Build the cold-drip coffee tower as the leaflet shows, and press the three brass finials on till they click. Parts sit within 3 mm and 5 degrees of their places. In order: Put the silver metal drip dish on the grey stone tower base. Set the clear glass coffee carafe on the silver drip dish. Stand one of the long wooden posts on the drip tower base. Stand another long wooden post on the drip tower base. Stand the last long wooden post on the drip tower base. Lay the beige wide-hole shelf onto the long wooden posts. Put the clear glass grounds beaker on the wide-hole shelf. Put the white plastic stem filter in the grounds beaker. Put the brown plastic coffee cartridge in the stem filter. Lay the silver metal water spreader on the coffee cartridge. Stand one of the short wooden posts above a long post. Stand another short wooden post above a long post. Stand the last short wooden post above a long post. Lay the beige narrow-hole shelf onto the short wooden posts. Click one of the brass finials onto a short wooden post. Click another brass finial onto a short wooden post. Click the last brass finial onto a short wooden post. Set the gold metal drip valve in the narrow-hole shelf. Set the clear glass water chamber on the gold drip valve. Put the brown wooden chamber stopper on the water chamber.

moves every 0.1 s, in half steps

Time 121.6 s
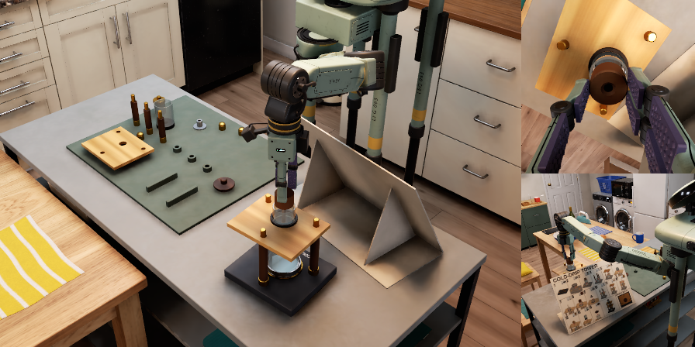C536 R510695510501600500519500598039e559663580

R500540500
R501538498
R500528500
R500514500
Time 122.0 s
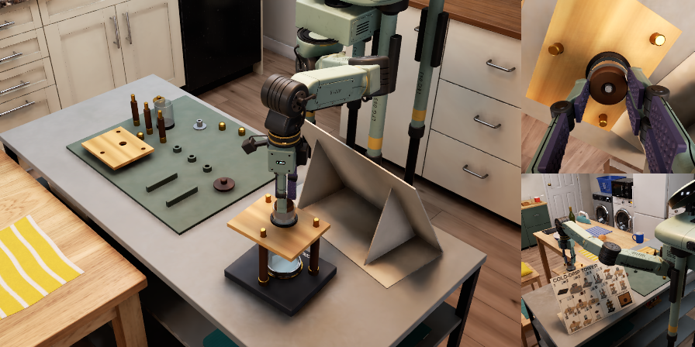C536 R510702509501600500519500598039e562666579

hold
hold
hold
hold
R500500500500500500514
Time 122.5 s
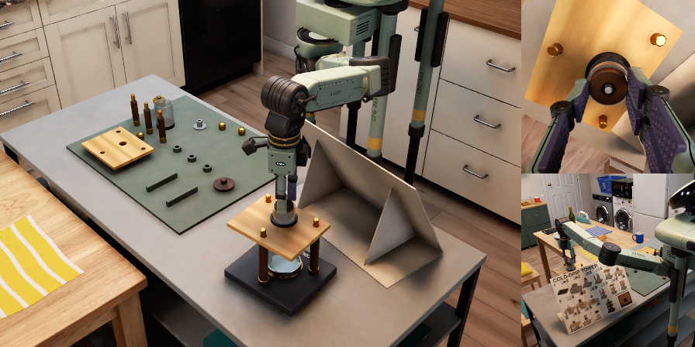C536 R510703509501600500519500598039e562666579

hold
hold
hold
hold
hold
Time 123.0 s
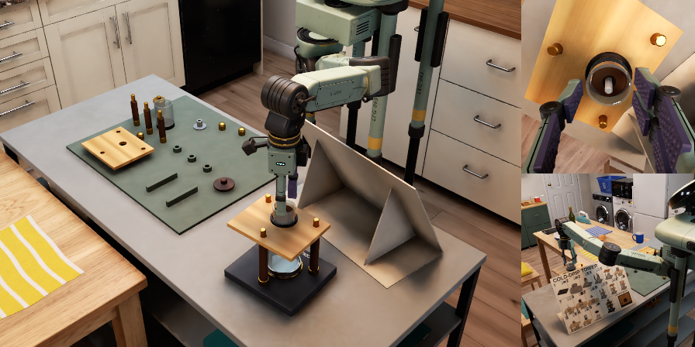C536 R510703509501600500519500598053e562666579

R496484509500500500481
R491470522
R481462548
R471466573
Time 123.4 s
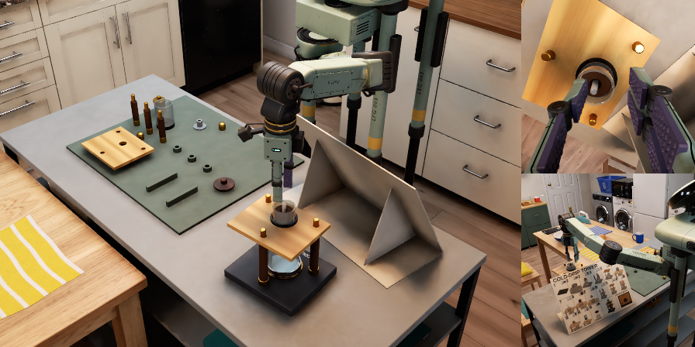C536 R508697516501600499519500598039e563663581

R461482592
R455496605
R452506612
R450508611
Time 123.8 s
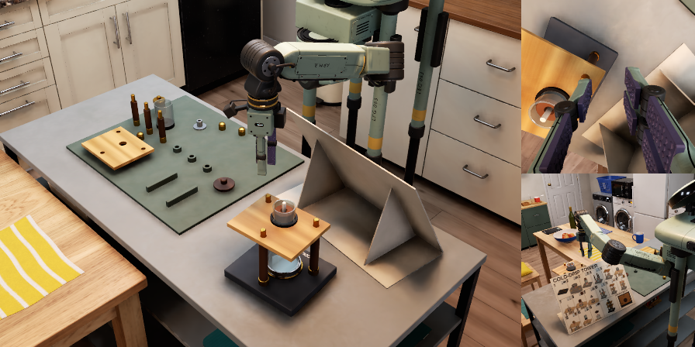C536 R499696537501600499519501598034e571660585

R451508610
R448508610e505500503
R450508611e497510492
R449508609e490506493
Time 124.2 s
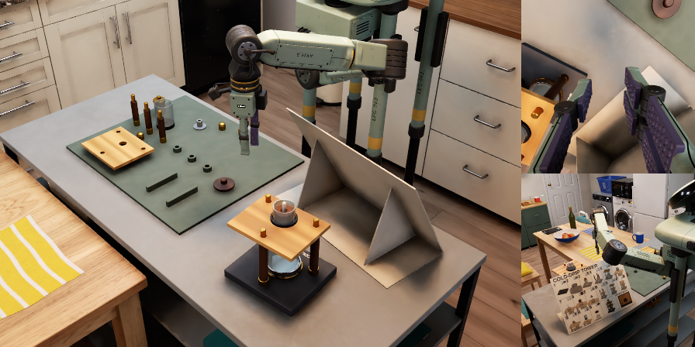C536 R489698560501600499519501598034e572659586

R449508609
R448510610
R447508612e467508482
R450508611e458510477
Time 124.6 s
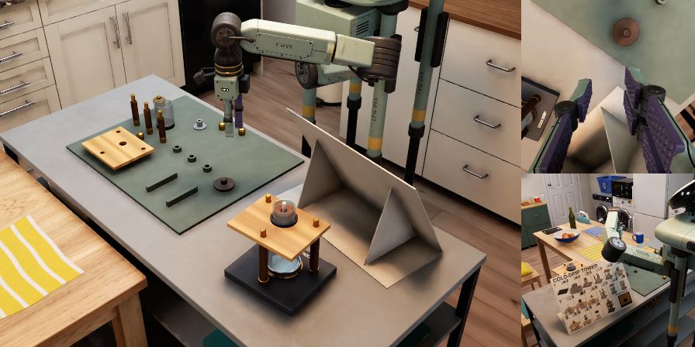C536 R479699582501600499519501598034e567658585

R451510610e452500483
R451510610e441506480
R450508611e434504481
R452508612e423506480
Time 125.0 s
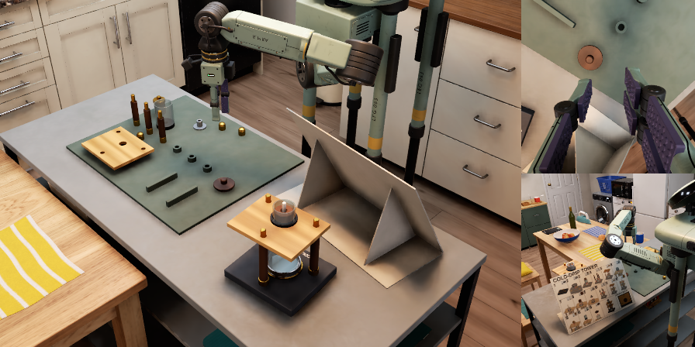C536 R469701605501600499519501598034e556658581

R455508611e418504486
R455508614e407512486
R459508611502500501500e404506496
R460508609e398508499
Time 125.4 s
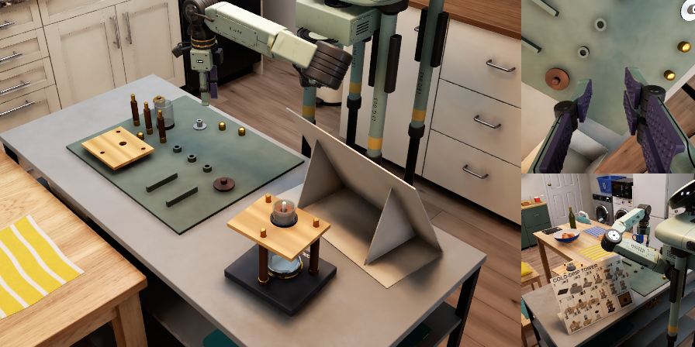C536 R460703628501600499519500598034e537659580

R462508615e391506509
R463510613e387510516
R464512614e387506527
R468518611e388516530
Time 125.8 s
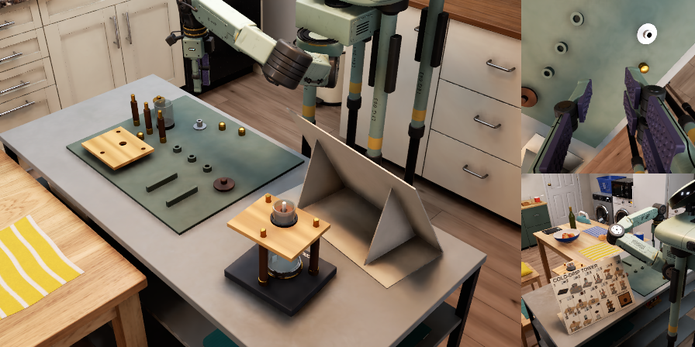C536 R453705651501600499519500598034e514660583

R475538597e400528527
R481564580e420532523
R484586559e443530517
R490592544e459528511
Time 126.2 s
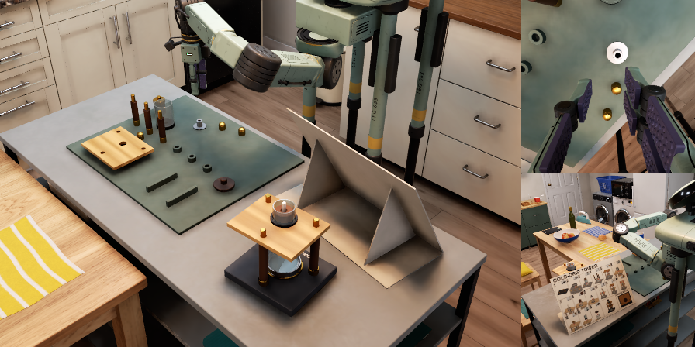C536 R450719667501600499519500598034e496665589

R495576529e470526507
R496554518
R496528507
hold
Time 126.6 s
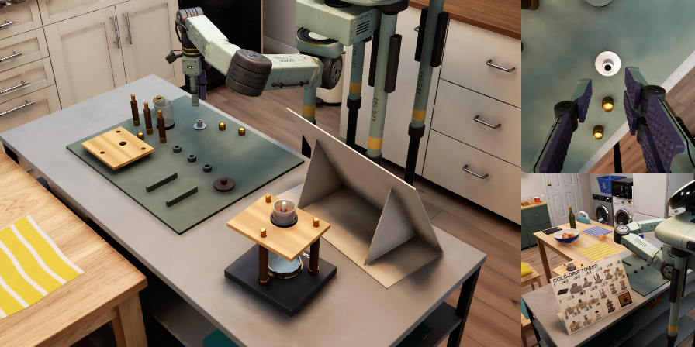C536 R449729670501600500519500598034e491669591

hold
hold
R500512500
R502528501
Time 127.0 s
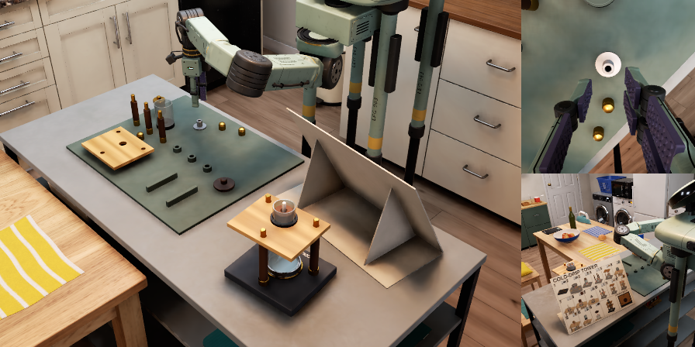C536 R449730670500600500519500598034e491669590

R502546501
R500556500
R500560500
R501558498
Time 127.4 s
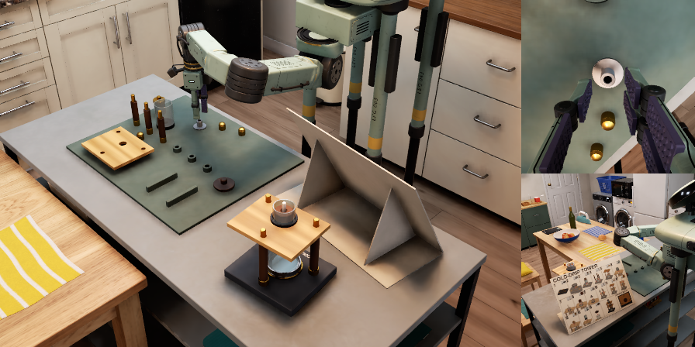C536 R449742670501600500519500598034e490673590

R500542500
R500526500499500502494
R500512500
R500506500500500500476
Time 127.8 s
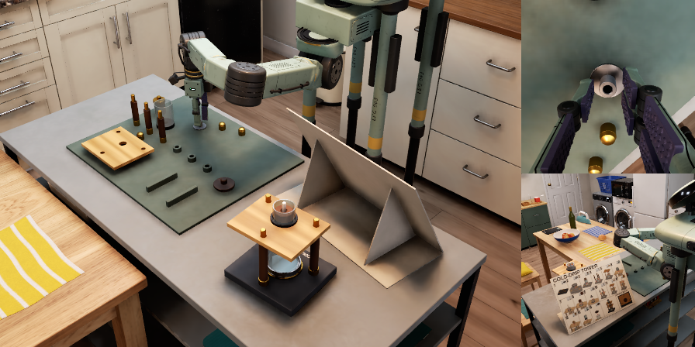C536 R449747670500600500519500598026e489676590

R500504500
R500504500
hold
hold
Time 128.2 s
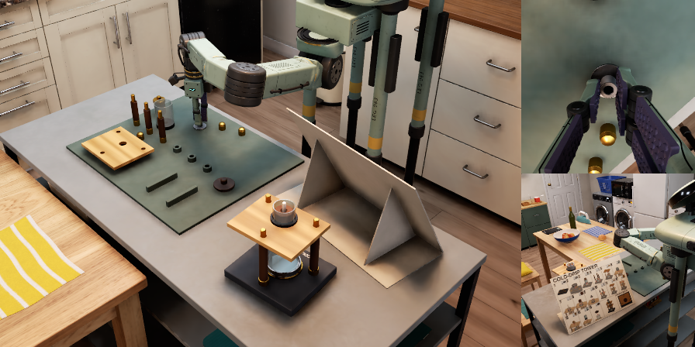C536 R449747670500600500519500598016e488676590

R501486498500500500492
R501464494
R503432484
R505406476500498500500
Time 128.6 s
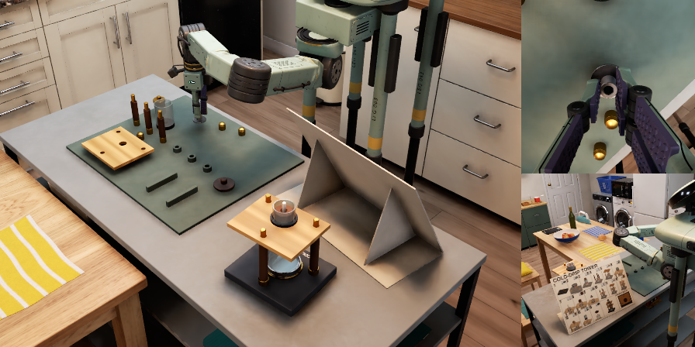C536 R449737668500600500519500598016e491673589

R508394466
R510392456500498500500e550470484
R515402438500496500500
R519412420501494498500
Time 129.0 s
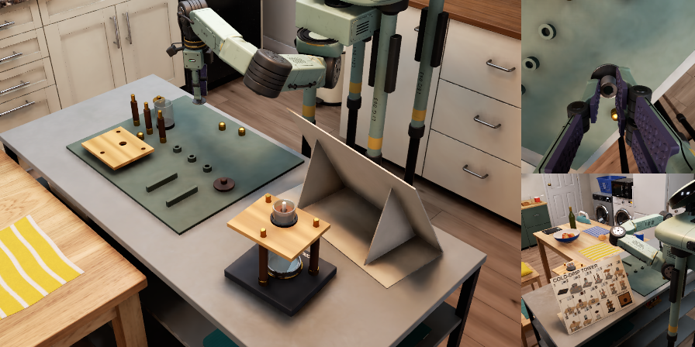C536 R452716657499600500517500599016e502667585

R522424409499494497500
R527434404499494497500
R530442397498494499500
R534450394498494499500
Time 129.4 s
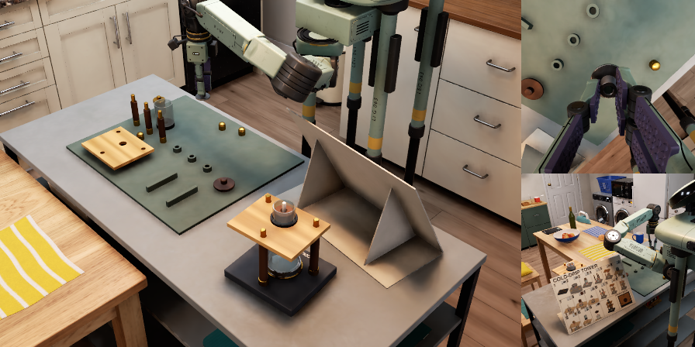C536 R457703638499600501513499599016e519666579

R537464393498494499500e591504482
R537478391498494499500e596496491
R540486391498492499500e597500494
R542488391498492499500e596492504
